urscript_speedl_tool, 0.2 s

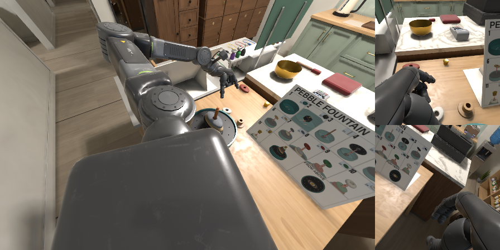R 426 301 -265, -8 99 12, 82 0 57, 30, tips 15 24 124, 24 69 125, 6 70 125, -10 40 66, -22 40 60. L 212 426 486, 35 81 -48, -78 -3 -62, 70, tips 15 11 123, 15 -105 124, 6 -43 73, -10 -41 65, -21 -39 58. Base. Head 75 56. Camera 604, 0 83 55, 100 0 0

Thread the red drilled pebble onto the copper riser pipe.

speedl(in_tool([0.000, 0.000, 0.000, 0.00, 0.00, 0.00]), a=5) # right
rq_move(175) # right
set_thumb([0.000, 0.000, 0.000]) # right
set_index([0.000, 0.000, 0.000]) # right
set_middle([0.000, 0.000, 0.000]) # right
set_ring([0.000, 0.000, 0.000]) # right
set_little([0.000, 0.000, 0.000]) # right
speedl(in_tool([-0.046, -0.239, -0.005, 0.50, -0.07, -0.66]), a=5) # left
rq_move(68) # left
set_thumb([0.000, 0.000, 0.000]) # left
set_index([0.000, 0.000, 0.000]) # left
set_middle([0.000, 0.003, 0.006]) # left
set_ring([0.000, 0.000, 0.009]) # left
set_little([-0.004, 0.000, 0.005]) # left
set_base([0.000, 0.000, 0.00])
set_head([0.00, 0.00])
